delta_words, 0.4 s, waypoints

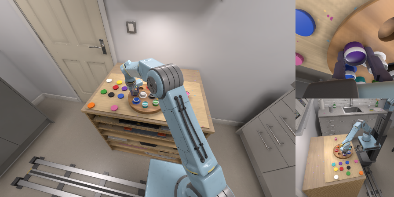R -107 526 542, 1 100 0, 83 -1 56, 38. Base. Camera 582, 0 73 69, 100 0 0

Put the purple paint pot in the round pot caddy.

R down 2 open 13
